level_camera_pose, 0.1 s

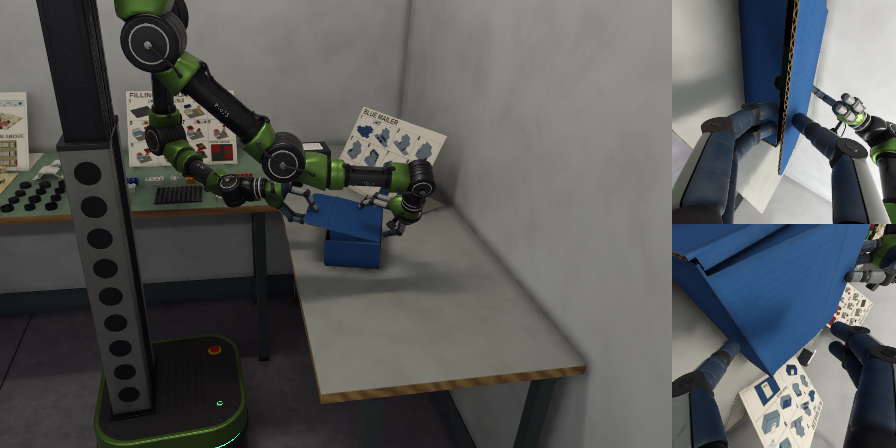R 138 691 1373, -60 55 57, -63 -77 7, 98, tips 0 -58 146, 12 57 147, -12 57 147. L -49 696 1407, 86 50 -10, 50 -87 -6, 14, tips 0 17 146, 12 -15 147, -12 -14 146. Base. Camera 1613, 2 46 89, 100 -4 0
R535673593440555557437423507098t500500500i500500500m500500500 L488674602586550490550413494014t500500500i500500500m500500500 B500500500

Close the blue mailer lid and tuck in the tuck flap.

R534674593440555557436423507098 L486684602586550490550413494012t500498499
